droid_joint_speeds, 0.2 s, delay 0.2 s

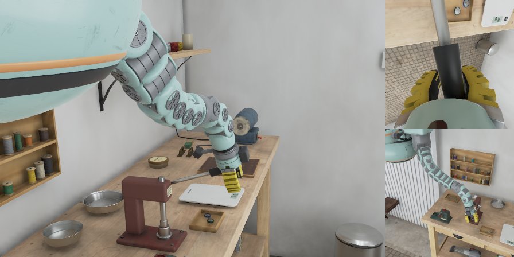R joints 32 13 -13 10 -27 -20 76, 712 -107 1058, 35 -16 -92, 94 10 33, 38. Torso joints 935. Camera -311 -336 1462, 92 31 -23, 32 -95 -3

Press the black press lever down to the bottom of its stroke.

[0.00, 0.00, 0.00, 0.00, 0.00, 0.00, 0.00, 0.59, 0.000]
